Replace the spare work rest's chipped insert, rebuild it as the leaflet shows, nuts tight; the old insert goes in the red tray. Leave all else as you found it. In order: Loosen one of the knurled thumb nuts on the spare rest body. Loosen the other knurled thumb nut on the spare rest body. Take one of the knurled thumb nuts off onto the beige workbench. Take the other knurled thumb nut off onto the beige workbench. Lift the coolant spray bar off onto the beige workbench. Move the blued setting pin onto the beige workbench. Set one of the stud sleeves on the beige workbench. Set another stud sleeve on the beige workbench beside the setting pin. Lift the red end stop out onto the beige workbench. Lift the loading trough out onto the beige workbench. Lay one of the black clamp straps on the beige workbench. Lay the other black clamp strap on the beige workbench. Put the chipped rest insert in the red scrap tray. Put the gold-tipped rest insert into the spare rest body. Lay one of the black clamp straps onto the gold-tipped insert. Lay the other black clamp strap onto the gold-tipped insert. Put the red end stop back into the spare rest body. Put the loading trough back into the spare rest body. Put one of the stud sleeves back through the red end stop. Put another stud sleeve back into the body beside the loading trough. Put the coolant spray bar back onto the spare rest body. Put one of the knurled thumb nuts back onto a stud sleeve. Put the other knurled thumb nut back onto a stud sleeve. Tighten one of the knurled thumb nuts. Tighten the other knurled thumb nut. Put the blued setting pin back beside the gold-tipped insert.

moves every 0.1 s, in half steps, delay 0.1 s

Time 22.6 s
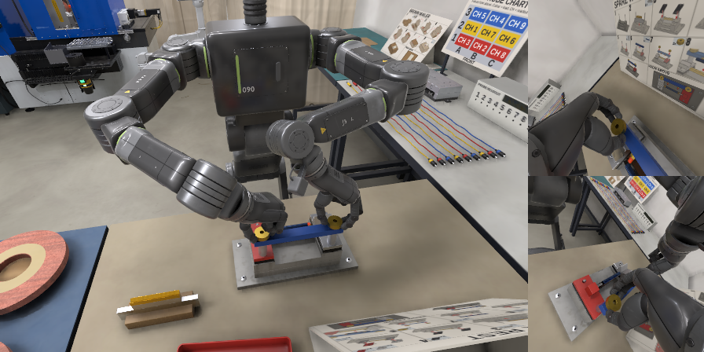C539 R495615348500600500579500562027t515525624i523567626m505567625r490543556l478541551e422567382 L535615355500600499401500511027t513474624i524433625m506432625r490457556l478458551e573560403

R500498502500530500500t500498500i500503500m500503500 L500498502502530500500t500502500i500498500m500498500e513464506
R500498502498552500500t500496500i500504500m500506500r500498502l500499501 L502498502500552500500t500503500i500497500m500497500
R500496502498580500500t500497500m501504500r500499504l500499503 L502496502500580500500i500497500e555470524
R500498502500598500500i500502500r500497504l501498506 L502498502500596500500t501502500r500501502l500501501
R502496502500598500500r500499506l500500504e437464523 L502496502500596500500t501502500m500499500r500502506l501502505e571480537
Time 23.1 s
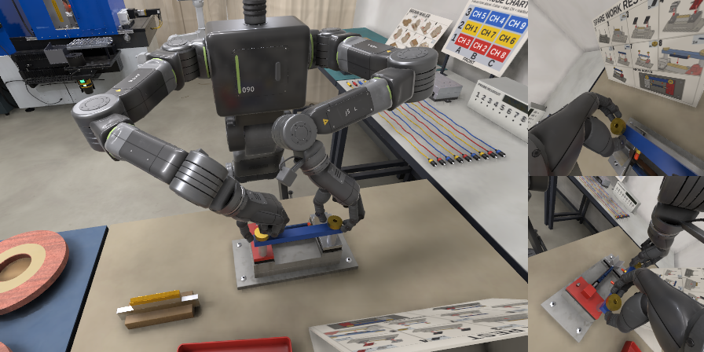C539 R495616348499600500595501531036t515521624i523572625m506572625r490542558l478541552e413566385 L535616355500600500410500544034t513477624i524429625m506428625r490457556l478458551e579553406

R502496502498588500500i501501500r500499503l500500502 L504496503500586500500r500501504l500501504
R504496503498582500500r500500502l500500502 L504498503500580502500r500503504l500501503
R502498502500578498500r500500502 L502500502500578502500i499499500r500502504l501501504e562496541
R501498504500576500500e496486501 L502498502500576502500l501501504
R501498504500578500500r500500502l501500502 L502496502498578502500
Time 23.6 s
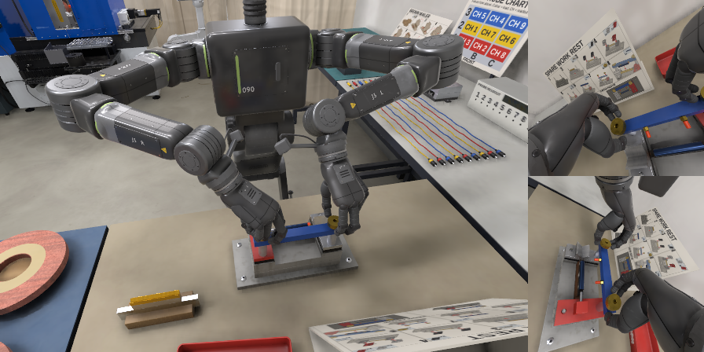C539 R495616348499600500590501456037t515521624i524573625m506573625r490540563l478540557e402557389 L535616355500600500467500594037t514479624i524428625m506427625r490460562l478461556e595551415

R502498502498586500500r500500502 L502496502500584502500r500500502l500500502
R502498500498592500500 L500500502500590500500
R502496500498590500500 L502498500500588502500r500499501
R502496500500582500500 L502498500500580502500t501500500r500499501
R500498502500578502500e563496479 L500496500500576502500e509510508
